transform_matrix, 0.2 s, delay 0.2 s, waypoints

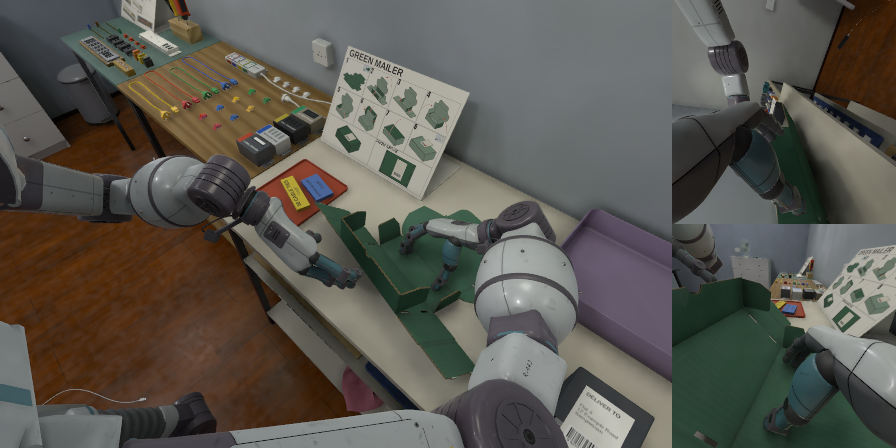R 712 -49 26, -46 10 -88, 9 99 7, 94, tips 23 0 153, 30 115 155, 7 114 154. L 507 10 169, 66 -7 -75, 4 100 -6, 110, tips 21 7 153, 30 -123 155, 6 -123 154. Base. Camera 295 -381 778, 33 57 -75, 81 -58 -7
right matrix: -0.882 0.094 -0.462 0.712 0.052 0.993 0.103 -0.049 0.469 0.067 -0.881 0.026; gripper: 0.094; thumb: 0.023 0.000 0.153; index: 0.030 0.115 0.155; middle: 0.007 0.114 0.154
left matrix: -0.752 0.041 0.657 0.507 -0.006 0.998 -0.069 0.010 -0.659 -0.055 -0.750 0.169; gripper: 0.110; thumb: 0.021 0.007 0.153; index: 0.030 -0.123 0.155; middle: 0.006 -0.123 0.154
base: 0.000 0.000 0.000

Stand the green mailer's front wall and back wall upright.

right matrix: -0.885 0.098 -0.454 0.711 0.062 0.994 0.093 -0.051 0.461 0.054 -0.886 0.011; thumb: 0.015 0.004 0.152; middle: 0.000 0.118 0.155
left matrix: -0.660 0.086 0.746 0.529 0.040 0.996 -0.079 0.007 -0.750 -0.022 -0.661 0.159; thumb: 0.021 0.008 0.153; middle: 0.006 -0.123 0.155
